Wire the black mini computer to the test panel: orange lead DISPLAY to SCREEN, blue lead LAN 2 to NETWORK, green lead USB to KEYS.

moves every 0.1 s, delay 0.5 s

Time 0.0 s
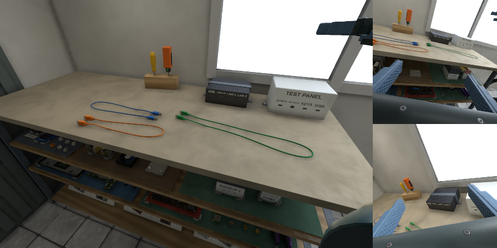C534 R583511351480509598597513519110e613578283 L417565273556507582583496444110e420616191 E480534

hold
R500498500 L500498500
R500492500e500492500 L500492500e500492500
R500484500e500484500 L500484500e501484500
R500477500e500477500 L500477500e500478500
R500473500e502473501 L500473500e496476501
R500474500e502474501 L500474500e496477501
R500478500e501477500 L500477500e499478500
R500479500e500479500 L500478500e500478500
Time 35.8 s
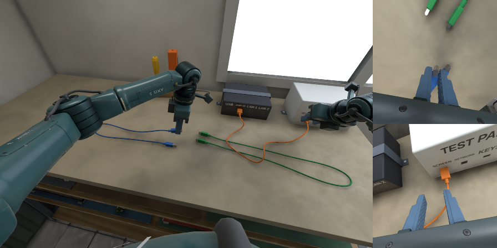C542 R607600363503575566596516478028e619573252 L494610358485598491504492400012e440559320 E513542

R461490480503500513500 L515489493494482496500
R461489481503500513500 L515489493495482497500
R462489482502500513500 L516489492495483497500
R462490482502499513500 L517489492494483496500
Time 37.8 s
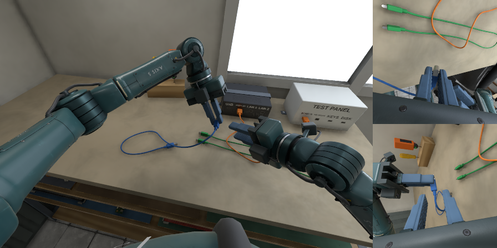C542 R530582332450538578549587489028e604598243 L525588344541586468584451477012e441559320 E513542

hold
hold
R501500501
hold
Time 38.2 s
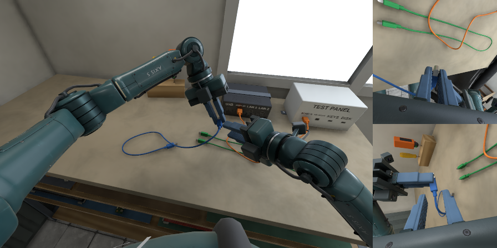C542 R529583334450538578548587489028e602598244 L526587344543585469584450481012e441559320 E513542

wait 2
R496502506
R491504513
R489505516500499499500
R490506515501499499500
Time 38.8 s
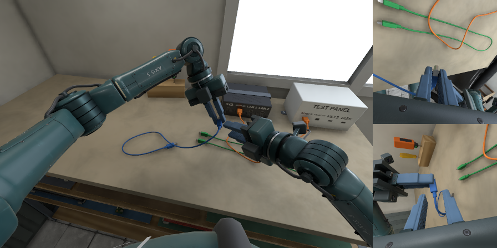C542 R529583334450538578548587489028e603598244 L526587344543585469584450481012e441559320 E513542

R492505512e494500509
R495504508
R497502504
hold
hold
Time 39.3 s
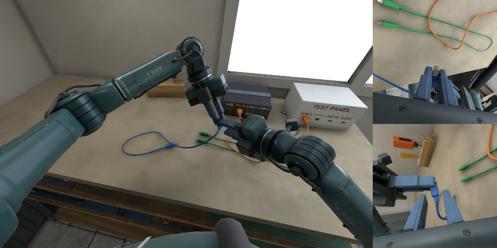C542 R526584339450538578549586489028e599599249 L526587344543585469584450481012e441559320 E513542

R500500500500500500472
hold
hold
hold
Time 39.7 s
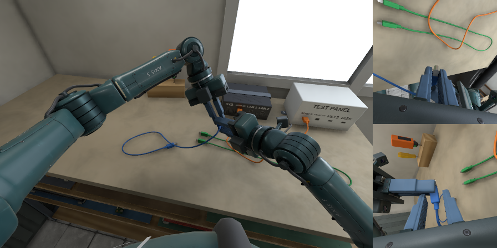C542 R524586342450537578549586490028e597599251 L526587344543585469584450481012e441559320 E513542

hold
hold
hold
hold
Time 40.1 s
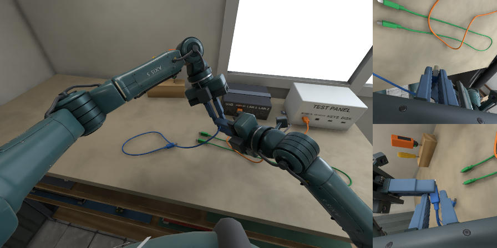C542 R524586342450537578549586490013e597599251 L526587344543585469584450481012e441559320 E513542

hold
hold
hold
hold
L500500500500500500515
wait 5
L498496501
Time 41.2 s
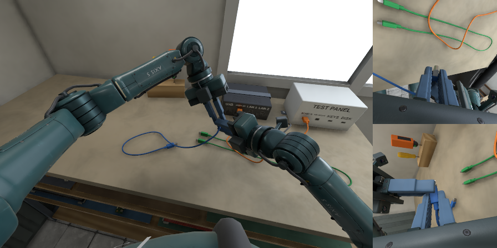C542 R524586342450537578549586490013e597599251 L526587344543585469584450481022e441559320 E513542

L494488504
R503501502499500498500 L489480508501502501500
R510504505498500494500 L484476510502505503500
R519509510498500490500 L481482509503509505506
R527513514497500486500 L477494506504512506500
R533515517496500483500 L476506504505514507500
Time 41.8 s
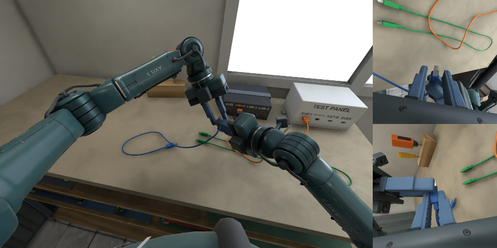C542 R524586342450537578549586490013e597599251 L525586344543585469584450481027e441558321 E513542

R535515518496500481500 L476512504506515507500
R536515518496500481500 L478516503506515507500
R535515518495500481500 L479518502505514507500e495498500
R535515518495500481500 L480520501505514507500e493496500
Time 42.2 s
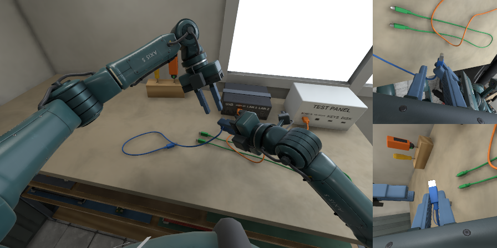C542 R529588345454544577558581488013e601595253 L518578348536588468584455471033e441552322 E513542

R535514519496500481500 L481520501506515507500e493495500
R535514518496500481500 L482519500506515507500e493494500
R535514519496501481500 L483519501506514507500e494495500
R535515520496500481500 L482520501506514507500e494498500
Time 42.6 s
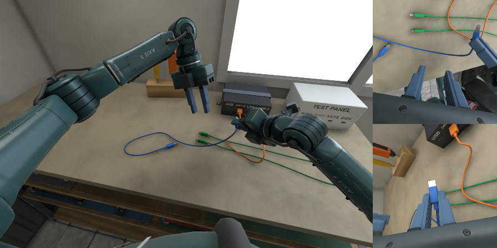C542 R544594352468559574577562484013e606587258 L509583349521593469580466451033e439551322 E513542

R534515520496500481500 L482521502505515507500
R532514520496500482500 L483520501505515507500
R528513519496500483500 L484520501506514507500
R522513520497500486500 L485520501506513507500
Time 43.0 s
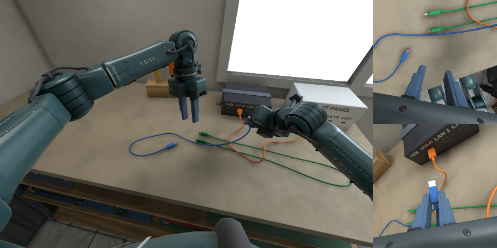C542 R558600360485570570590538481013e607582263 L501591350505596474570478432033e436549322 E513542

R515513521499500491500 L487518502505512506500
R508512519500500496500 L491516502503509504500
R505509515 L495515501502505502500
R502506510 L499511500501502501500
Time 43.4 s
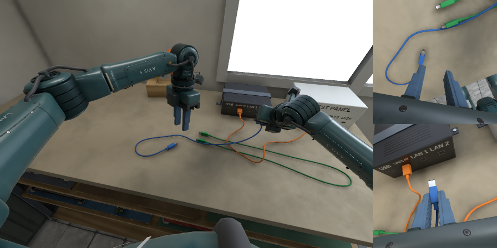C542 R572606368505576565597512479013e604577269 L494600350491598482556490418033e433549321 E513542

hold
hold
L500500499
hold
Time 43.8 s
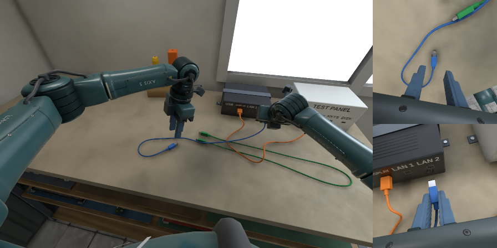C542 R578612376513576563598500479013e600576273 L489607351482598490543499410033e432551321 E513542

hold
R502500504
R503500508500501499500
R503500509
